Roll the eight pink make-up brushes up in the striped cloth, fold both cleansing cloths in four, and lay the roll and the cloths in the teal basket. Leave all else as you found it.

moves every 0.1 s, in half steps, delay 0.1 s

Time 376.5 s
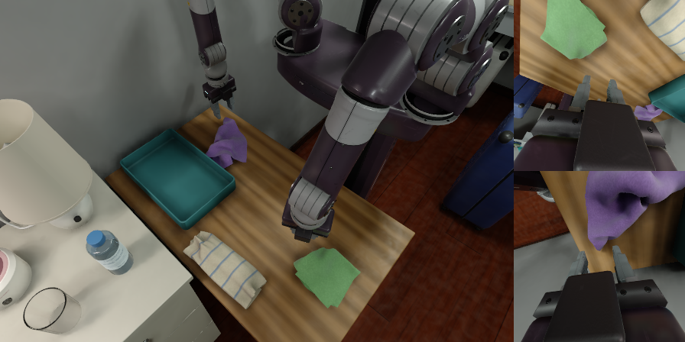C553 R468682450503600504425505434046e472556448 L525665329506598520405500531034e547548341

R504530500496494503500
R503530499496496504500
R502528501
R502526501498498504497
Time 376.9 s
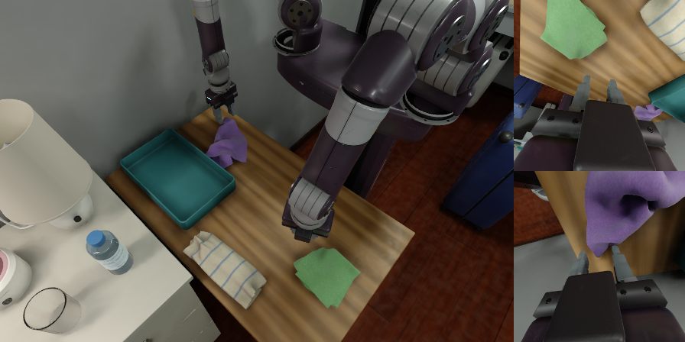C553 R468689450501600501427501432046e476564449 L525665329506598520405500531034e547548341

R503522499
R503514499499500502500
R502506501
hold
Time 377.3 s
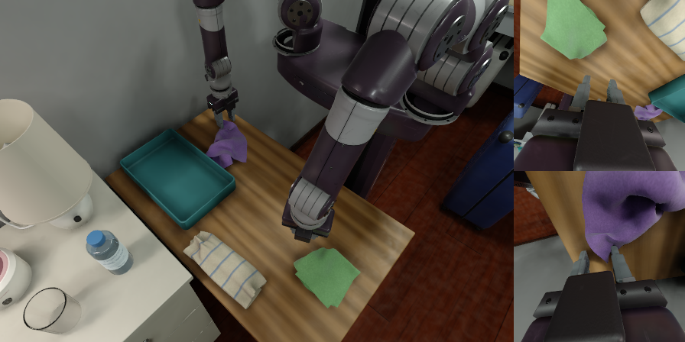C553 R469694450500600500427500431043e477568449 L525665329506598520405500531034e547548341

hold
hold
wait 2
R503498499500500500496
R501498498
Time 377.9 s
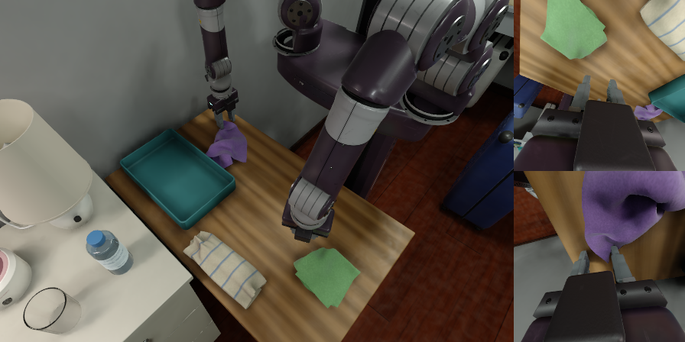C553 R468694450500600500427500431039e478568449 L525665329506598520405500531034e547548341

R501498498499500502495
R499498497
R499498497500500500496
hold
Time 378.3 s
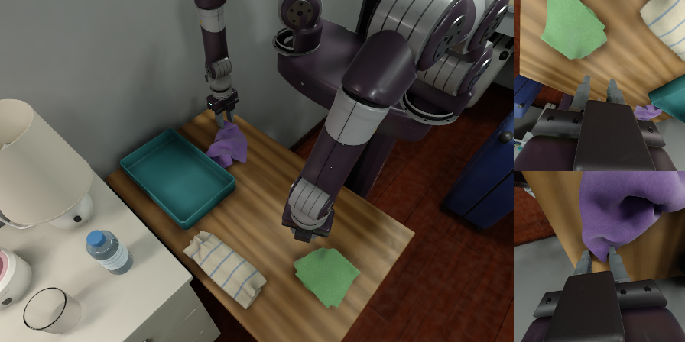C553 R468694449499600500427500431030e478568449 L525665329506598520405500531034e547548341

R499500497500500500493
hold
R499498497500500500497
R499498497
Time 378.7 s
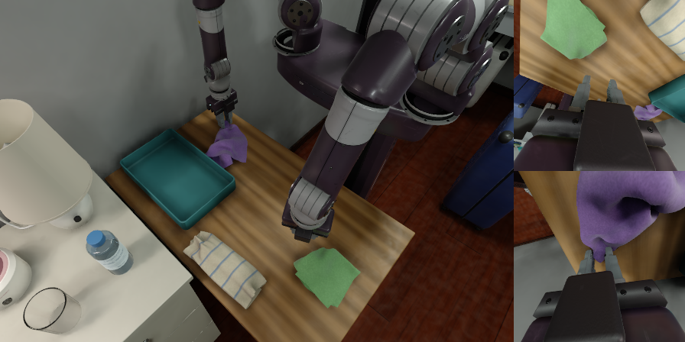C553 R467694449500600500427500431020e477568449 L525665329506598520405500531034e547548341

R499498497500500500496
R499498497
R499498497500500500495
hold
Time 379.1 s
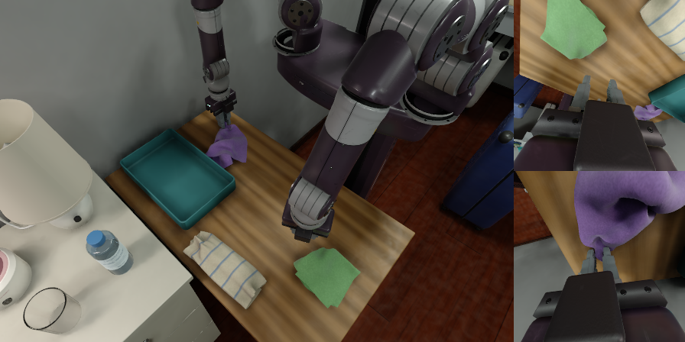C553 R467694448500600500427500431011e476568448 L525665329506598520405500531034e547548341

R501498498500500500496
R499498497
R499500497499500502497
hold
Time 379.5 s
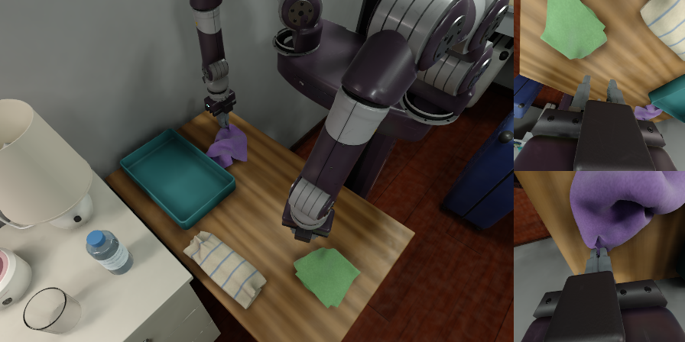C553 R466694448499600500427500431003e476567448 L525665329506598520405500531034e547548341

hold
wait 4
R502500501
hold
hold
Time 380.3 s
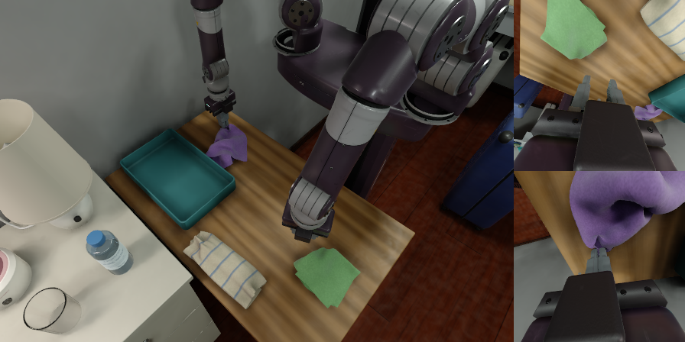C553 R466694448499600500427500431003e476567448 L525665329506598520405500531034e547548341

R501488498501500498500
R500474496504500496500
R499454493506500492500
R502436492509500491500
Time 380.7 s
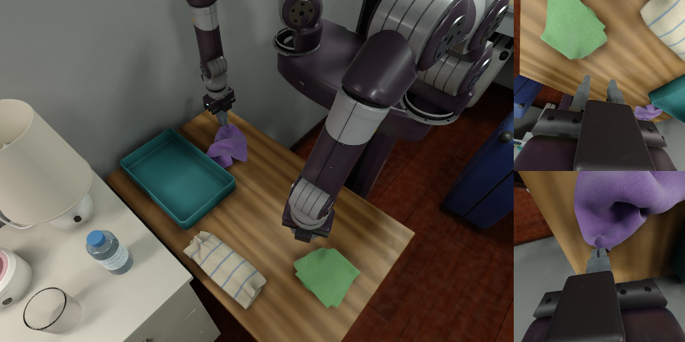C553 R466688447502600503427503432002e471561445 L525665329506598520405500531034e547548341

R504428488509500491500
R505430482507500490500
R505434476
R507440472502500496500
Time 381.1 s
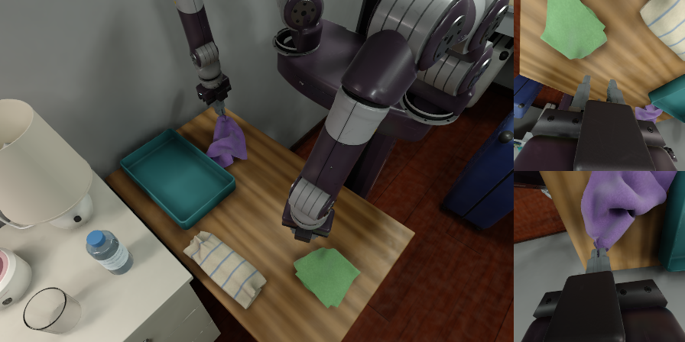C553 R466673443507599508428511432002e463546438 L525665329506598520405500531034e547548341

R507452477
R508466484501500498500
R506472487
R504472488503500499500e520476488 Le501502498
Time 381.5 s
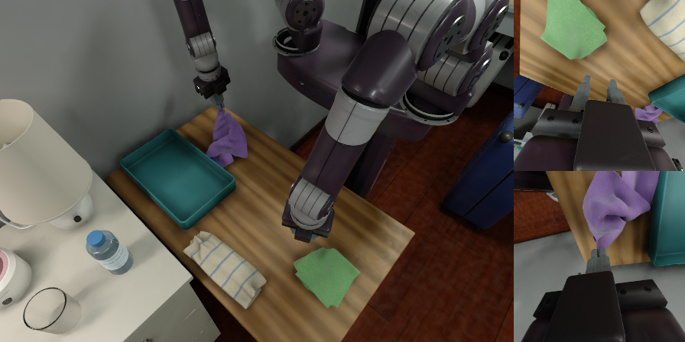C553 R467664439508599508428511432002e464538434 L525665329507598520405500531034e547547341

R501468485e534474490
R509452478501500498500
R511436470
R511436465500500496500
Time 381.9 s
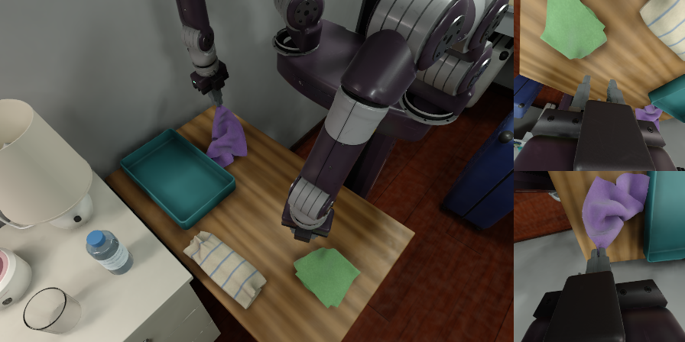C553 R467655434508599510428512432002e473530432 L525665329506598520405500531034e547548341

R510438467
R511438465
R514440462
R521444459498498499500
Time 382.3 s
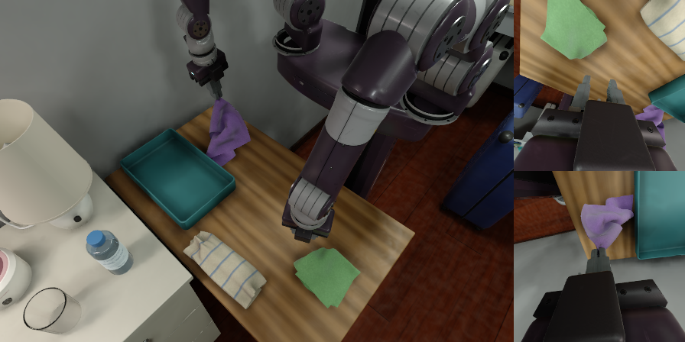C553 R469642426509599510428513432002e487521431 L525665329507598520405500531034e547548341

R525446454497498501500e564474501
R526448453496498503500e563476503
R525448454e555478506
R525448454497500501500e551482510
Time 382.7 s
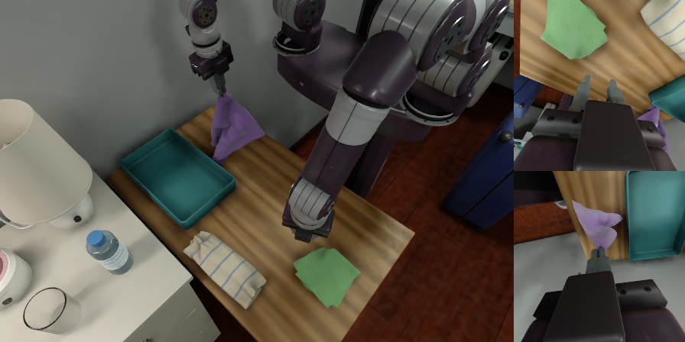C553 R474630415507599508429510430002e500515431 L525665329506598520405500531034e548548341

R525450454497500501500e548486511
R523448454497498501500e543488513
R523448454497498501500
R526448453495500502500
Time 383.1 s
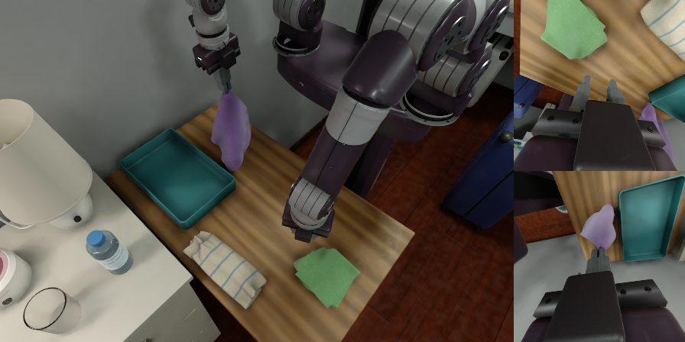C553 R479620406505600506430508430002e510512434 L525665329506598520405500531034e548548341

R526450453
R524460447497498501500
R524472443497498501500
R524484438497498501500
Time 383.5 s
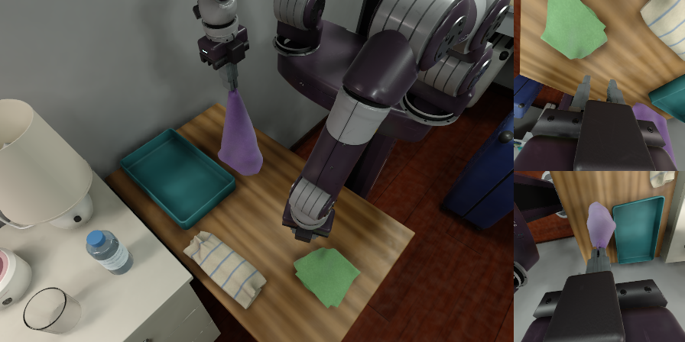C553 R484612394504600504430505429002e515512434 L525665329506598520405500531034e548548341

R524492434496498503500
R525498432
R525500432496500503500
R525500432
